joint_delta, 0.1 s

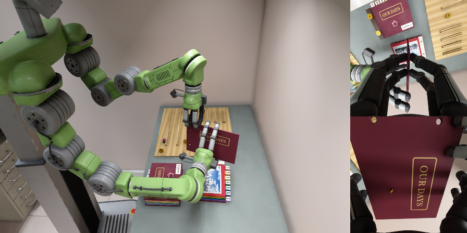R joints 18 -3 39 64 117 -96 -51, 608 -107 248, 47 88 0, 0 0 100, 126, tips 18 -93 134, 18 93 134, -18 93 134, -18 -92 134. L joints -31 35 73 11 105 165 18, 538 -77 319, -1 0 -100, 47 88 -1, 0, tips 18 7 146, 18 -7 146, -18 -8 147, -18 7 146. Torso joints 686. Base. Camera 465 -847 904, 0 82 -57, 100 -5 -7

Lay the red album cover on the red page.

R501495506503493496516500t500508506i500492506m500492506r500508506 L500498502501500500500500t500487493i500518491m500520489r500482491 B500500500
